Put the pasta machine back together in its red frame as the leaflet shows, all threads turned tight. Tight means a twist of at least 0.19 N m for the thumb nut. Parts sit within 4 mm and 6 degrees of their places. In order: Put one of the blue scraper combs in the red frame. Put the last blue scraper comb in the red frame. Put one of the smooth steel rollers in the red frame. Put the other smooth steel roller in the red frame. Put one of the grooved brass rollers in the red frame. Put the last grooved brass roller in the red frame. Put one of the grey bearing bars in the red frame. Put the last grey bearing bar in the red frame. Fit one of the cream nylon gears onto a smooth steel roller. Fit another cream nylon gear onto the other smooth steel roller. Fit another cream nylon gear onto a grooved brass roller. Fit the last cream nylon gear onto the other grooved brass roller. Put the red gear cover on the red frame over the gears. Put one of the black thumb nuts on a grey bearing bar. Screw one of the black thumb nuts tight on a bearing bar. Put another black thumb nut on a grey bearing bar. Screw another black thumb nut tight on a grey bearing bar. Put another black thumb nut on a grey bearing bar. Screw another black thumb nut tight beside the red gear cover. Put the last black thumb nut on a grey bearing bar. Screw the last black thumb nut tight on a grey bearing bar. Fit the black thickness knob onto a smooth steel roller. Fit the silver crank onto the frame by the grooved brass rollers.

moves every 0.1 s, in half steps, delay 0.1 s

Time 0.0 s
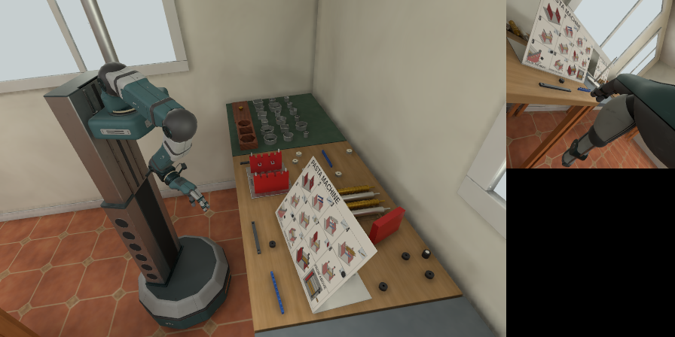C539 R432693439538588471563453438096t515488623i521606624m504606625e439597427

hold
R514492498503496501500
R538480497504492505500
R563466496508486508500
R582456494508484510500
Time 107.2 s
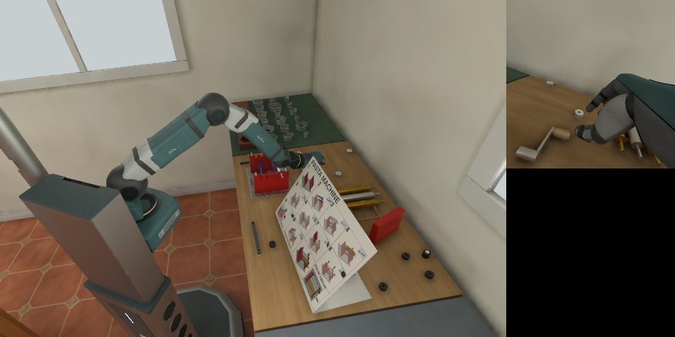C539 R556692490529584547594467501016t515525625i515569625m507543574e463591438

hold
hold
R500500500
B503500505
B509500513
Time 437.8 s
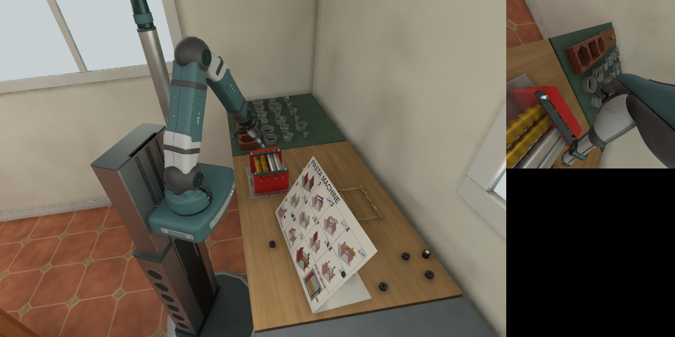C539 R496673519549587499483511598072t516488623i515606624m506544574e454553443

B453500501
B444500501
B439500501
B438500501
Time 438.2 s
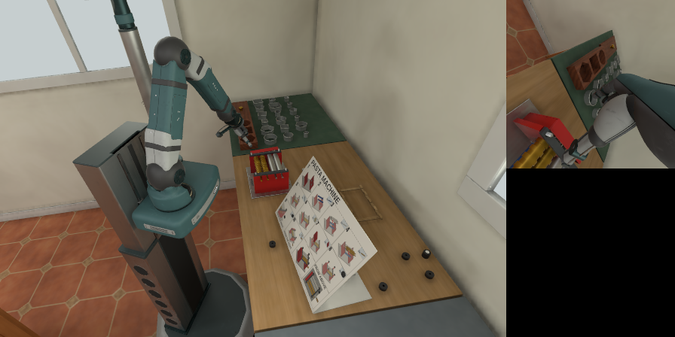C539 R479673525549587499483511598072t516488623i515606624m506544574e437553449

B442500500
B450500500
B460500500
B474500500
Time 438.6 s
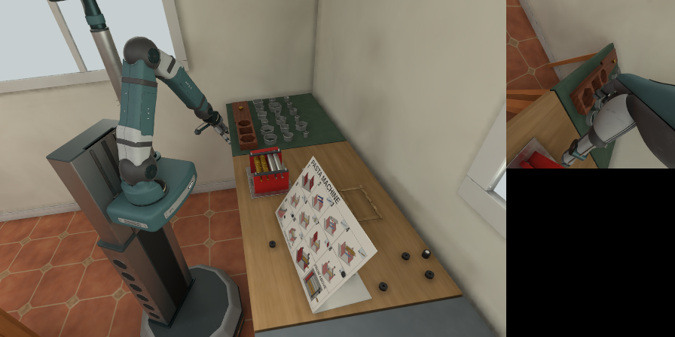C539 R455673532549587499483511598072t516488623i515606624m506544574e414553457

B489500500
R504500498
hold
hold
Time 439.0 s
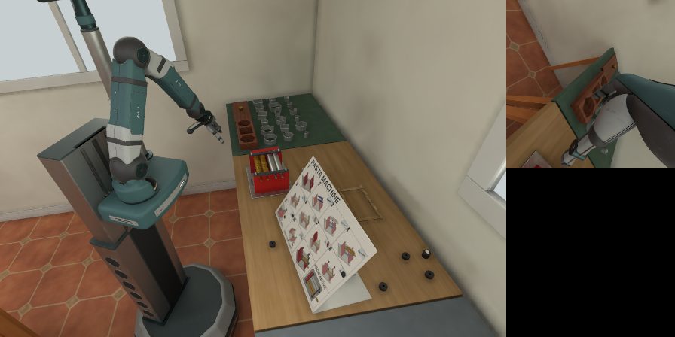C539 R449673535549587499483511598072t516488623i515606624m506544574e407553459

hold
hold
hold
R522500482500508500500t500512502i500489502
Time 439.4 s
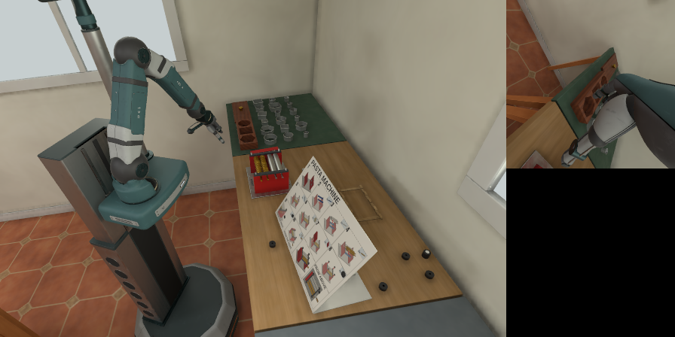C539 R449673534549587499483511598072t516488623i515606624m506544574e407553459

R547500465501516501500i500488502
R568500449501522501500t500512501i500487501
R580500435501526501500t500509500i500489500
R586500427501530501500t500505500i500489500
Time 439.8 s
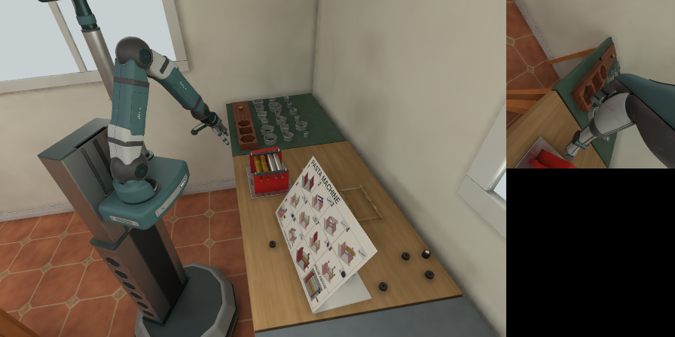C539 R458673528548587495492510599055t515498625i515593626m506544574e410553457

R584500423503530503500i500489500
R581500417503532503500t500502498i500489500
R578504411501530501500t500507499i500496500
R574508407501530501500t500510500i500495500
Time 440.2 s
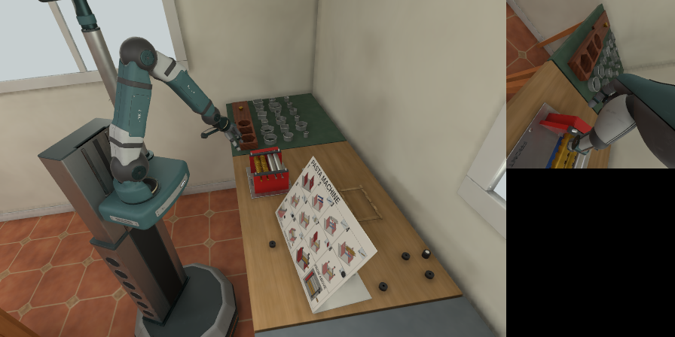C539 R474674513544589486514508599042t516504625i515580626m506544574e415553452

R569512403503530500500t500511500
R565514399503532500500t499500500
R561514398503532500500t500504500i500493499m500500499
R555514395501530501500t500503500i499500500m500500501
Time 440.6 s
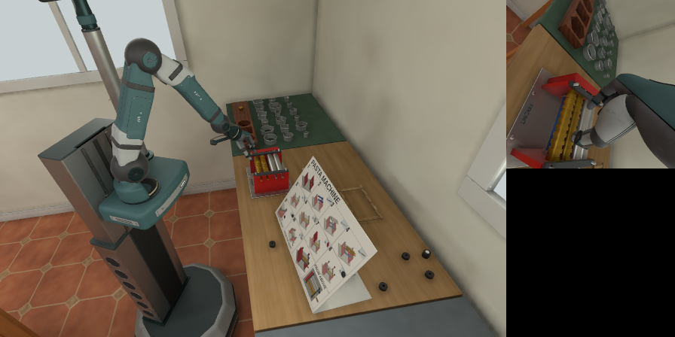C539 R488676494539590479535507593030t515514625i516575626m506544574e420553447

R549516392501530501500m500500501
R545516391503532500500i500501500m500500501
R541516387503532500500t500502500i500501500
R535514384503532500500
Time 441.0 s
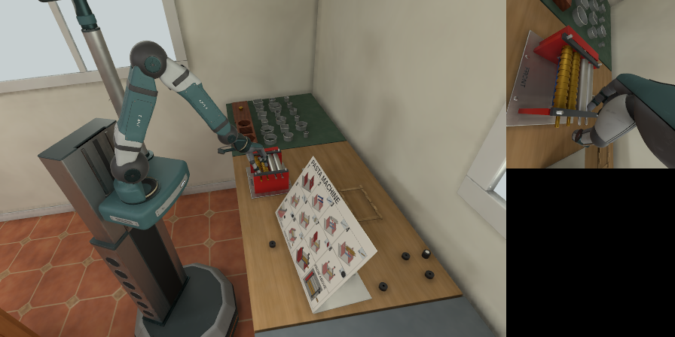C539 R498679473533590473555505583027t515517625i515574626m506543575e426554441

R528514383503532500500
R522516383503532500500
R519522383501532499500
R512530385501530499500
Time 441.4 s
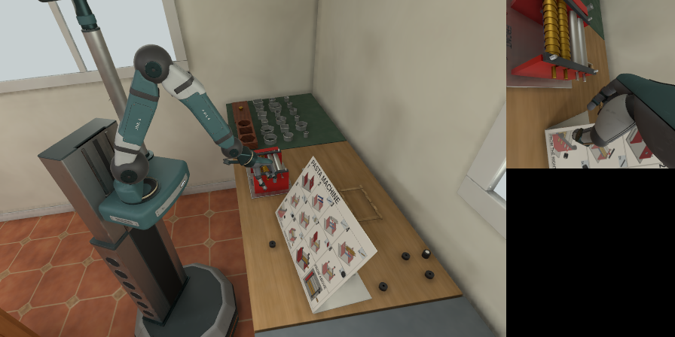C539 R503682450526591468573503568026t516518625i515575626m506543575e430555434

R505538387501530499500
R498544388503530500500
R495546391503530500500
R490548394501528499500
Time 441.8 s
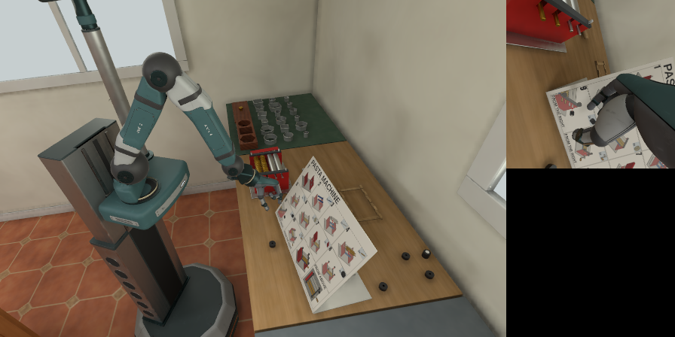C539 R505690428519592466586502551026t516518625i515575626m506543575e437559427

R486546401501526499500
R485538417501522499500
R488528434500518500500
R493516461500510500500
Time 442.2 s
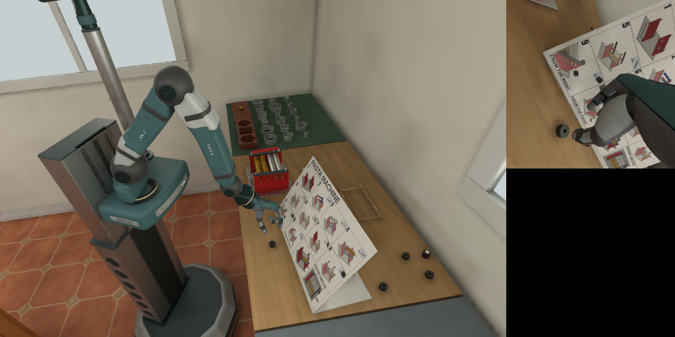C539 R502699409512593464594500534026t516518625i515575626m506543575e445565418

hold
hold
hold
R499524501
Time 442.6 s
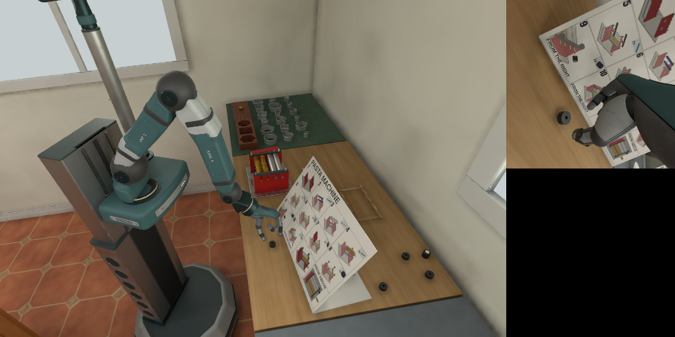C539 R501701404511593464596500530026t516518625i515575626m506543575e446566415

R499548504
R500550503
R500538503
R499528501
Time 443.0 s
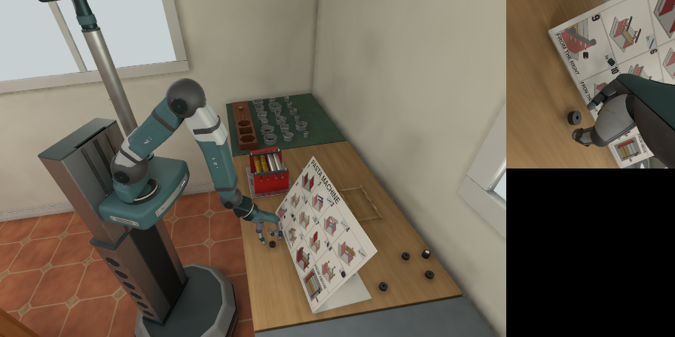C539 R501710405511593464595500530026t516518625i515575626m506543575e454573414

R499524501500500500500
R500514500
hold
hold
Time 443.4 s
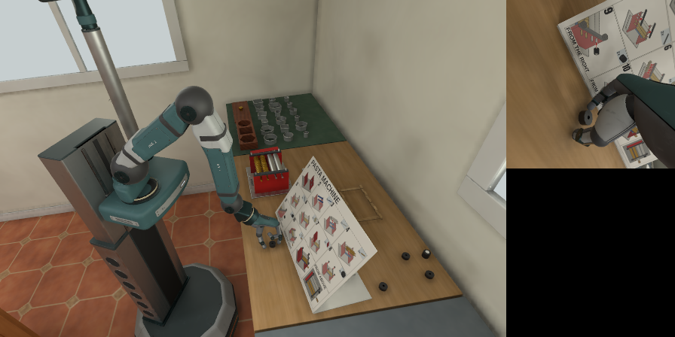C539 R501714405511593464595500530026t515518625i515575626m506543575e456576414

hold
hold
R501500501
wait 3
Rt500506500i500494500
hold
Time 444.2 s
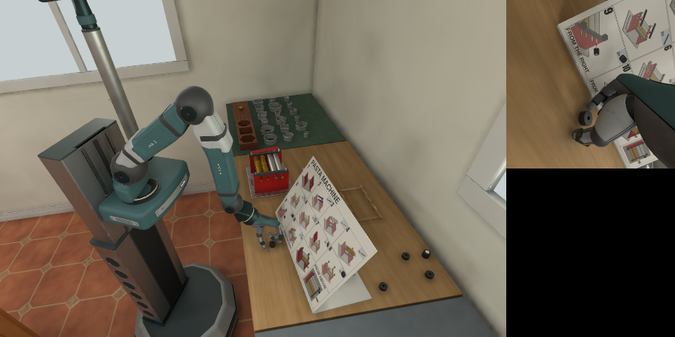C539 R501714405511593464595500530026t515518625i515575626m506543575e456576414

Rt500506500i500494500
Rt500505500i500494500
Rt500505500i500494500
Rt499505500i500494500
